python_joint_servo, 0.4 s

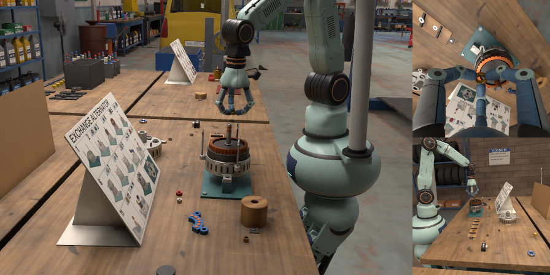R joints -34 4 117 -5 55 -61, 323 212 202, 1 -2 -100, -14 99 -2, 18, tips 0 -17 131, 14 8 131, -15 8 131. Torso joints 309. Base. Camera 358 1418 536, 4 -95 -32, -100 -5 3
arm.servo_j([-0.601, 0.072, 2.037, -0.085, 0.961, -1.068])
arm.gripper.move(0.018)
arm.move_thumb(0.000, -0.017, 0.131)
arm.move_index(0.014, 0.008, 0.131)
arm.move_middle(-0.015, 0.008, 0.131)
torso.move(0.309)
base.move(0.000, 0.000, 0.000)

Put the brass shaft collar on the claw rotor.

arm.servo_j([-0.698, 0.167, 1.890, -0.078, 1.019, -1.003])
arm.gripper.move(0.003)
arm.move_thumb(0.000, -0.010, 0.127)
arm.move_index(0.004, 0.002, 0.124)
arm.move_middle(-0.004, 0.002, 0.124)
